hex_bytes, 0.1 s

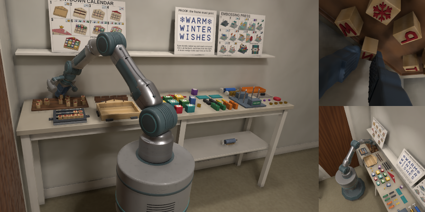R -580 566 1418, -52 79 32, -53 0 -85, 19. Base. Camera 609, 3 38 92, 100 -9 0

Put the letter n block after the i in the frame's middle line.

82384776D83480E844D51800800800
